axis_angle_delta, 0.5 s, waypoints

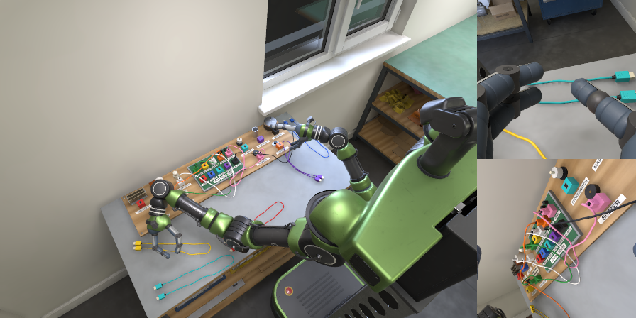R 564 -68 1025, 69 37 -63, -45 -47 -76, 126, tips 0 -75 146, 12 74 146, -12 74 146. L 426 567 925, -90 6 -42, 17 96 -24, 24, tips 0 21 146, 12 -19 147, -12 -20 147. Base. Camera -44 569 1995, 51 -33 -79, -57 -82 -2

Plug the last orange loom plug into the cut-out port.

right position: 0.0 -0.1 0.1; rotation: 0.02 0.02 1.00 0.5; thumb: 0.0 0.0 0.0; index: 0.0 0.0 0.0; middle: 0.0 0.0 0.0
left position: 0.0 -0.1 0.1; thumb: 0.0 0.0 0.0; index: 0.0 0.0 0.0; middle: 0.0 0.0 0.0
base: 0.0 -13.3 0.1
